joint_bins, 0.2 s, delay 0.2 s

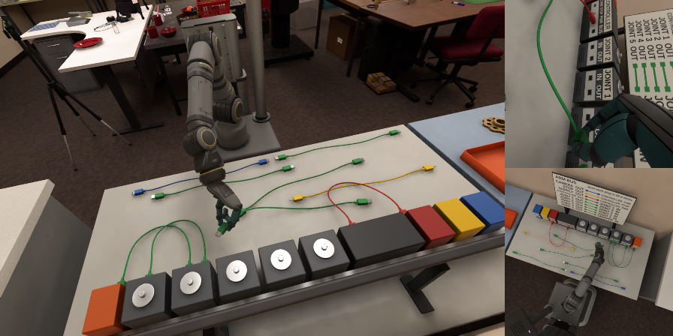R joints 36 11 23 106 35 25 -96, 556 -76 87, 36 -36 -86, 71 70 0, 6, tips 13 25 104, 13 51 106, 5 37 56. Torso joints 389. Base. Camera 878 -27 611, -68 8 -72, 21 97 -9

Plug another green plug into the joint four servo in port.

128 128 128 128 128 128 128 0 128 128 128 128 128 128 128 128 128 128 128 86 128
